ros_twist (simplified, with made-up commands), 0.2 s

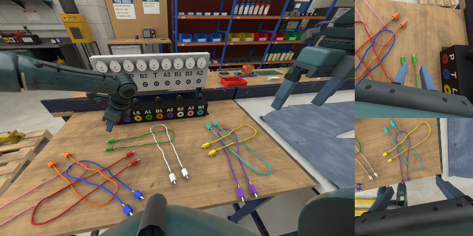R 324 -355 296, 0 0 -100, 0 -100 0, 110. L 512 206 118, 10 51 -85, 98 -18 0, 32. Base. Camera 114 -13 455, 77 -11 -63, -15 -99 0

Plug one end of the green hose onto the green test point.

right_twist: {linear: {x: 0.000, y: 0.000, z: 0.000}, angular: {x: 0.00, y: 0.00, z: 0.00}}
right_gripper: {position: 0.110}
left_twist: {linear: {x: 0.042, y: 0.088, z: -0.140}, angular: {x: 0.32, y: -0.04, z: 0.79}}
left_gripper: {position: 0.032}
cmd_vel: {linear: {x: 0.000, y: 0.000}, angular: {z: 0.00}}
